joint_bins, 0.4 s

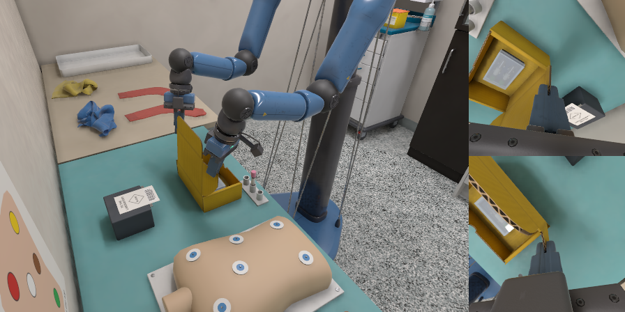R joints -10 19 92 9 -96 -41, 593 -95 170, 24 19 -95, 79 -61 8, 2. L joints 0 26 83 15 -97 -65, 626 158 172, 18 -25 -95, 92 38 8, 2. Torso joints 814. Base. Camera 990 728 706, -49 -64 -58, -79 61 0

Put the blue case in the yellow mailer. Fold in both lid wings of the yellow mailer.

115 111 147 107 144 192 1 123 105 159 119 145 187 0 128 128 128 128
